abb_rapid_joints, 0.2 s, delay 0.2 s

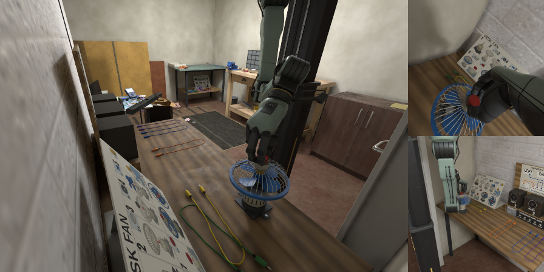R joints -67 9 111 -23 -91 35, 341 454 1002, 0 0 -100, 90 43 0, 27, tips 20 33 149, 31 79 150, 8 79 150, -13 51 67. Torso joints 773. Camera 653 840 1301, -27 -85 -46, -96 29 3
MoveAbsJ [-67.3,8.8,111.4,-23.3,-90.6,35.1], vmax, fine, tool0;
g_MoveTo 27.4;
Set_thumb [19.8,32.5,148.7];
Set_index [31.1,78.9,149.8];
Set_middle [7.8,79.1,149.8];
Set_ring [-13.3,51.4,67.2];
Set_torso [773.4];

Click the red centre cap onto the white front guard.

MoveAbsJ [-67.3,8.9,111.1,-23.3,-90.5,35.2], vmax, fine, tool0;
g_MoveTo 30.2;
Set_thumb [19.8,31.8,148.7];
Set_index [31.1,79.9,149.8];
Set_middle [7.7,81.1,149.6];
Set_ring [-13.3,51.0,67.4];
